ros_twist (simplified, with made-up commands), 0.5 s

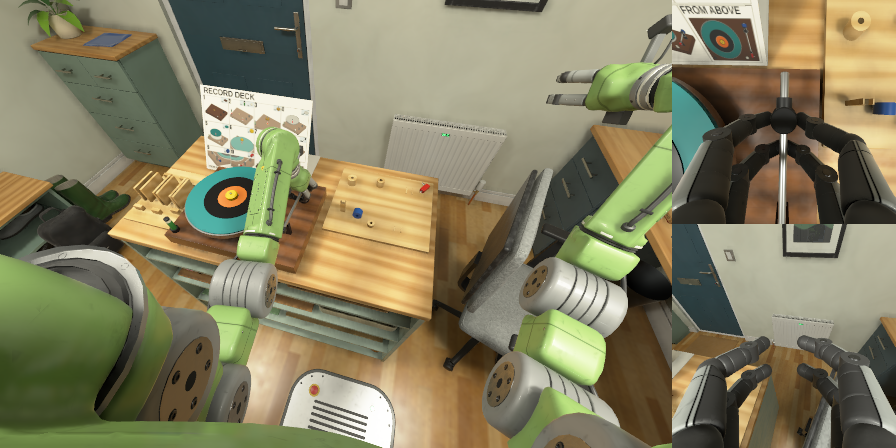R 726 -304 452, 87 20 -45, 22 -98 0, 30, tips 18 -23 147, 18 23 147, -18 23 147, -18 -23 147. L 609 268 111, 33 1 -94, -1 -100 -2, 22, tips 18 18 147, 18 -19 146, -18 -6 145, -18 4 146. Base. Head 15 54. Camera 105 18 708, 57 15 -81, 26 -97 0

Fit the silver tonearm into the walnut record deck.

right_twist: {linear: {x: 0.001, y: 0.000, z: 0.000}, angular: {x: 0.00, y: 0.00, z: 0.00}}
right_gripper: {position: 0.030}
right_thumb: {thumb_x: 0.000, thumb_y: 0.000, thumb_z: 0.000}
right_index: {index_x: 0.000, index_y: 0.000, index_z: 0.000}
right_middle: {middle_x: 0.000, middle_y: 0.000, middle_z: 0.000}
right_ring: {ring_x: 0.000, ring_y: 0.000, ring_z: 0.000}
left_twist: {linear: {x: 0.000, y: 0.000, z: -0.003}, angular: {x: 0.00, y: 0.00, z: 0.00}}
left_gripper: {position: 0.007}
left_thumb: {thumb_x: 0.000, thumb_y: 0.005, thumb_z: 0.002}
left_index: {index_x: 0.000, index_y: -0.005, index_z: 0.003}
left_middle: {middle_x: 0.000, middle_y: -0.006, middle_z: 0.002}
left_ring: {ring_x: 0.000, ring_y: 0.005, ring_z: 0.003}
cmd_vel: {linear: {x: 0.000, y: 0.000}, angular: {z: 0.000}}
head: {pan: 0.00, tilt: 0.00}
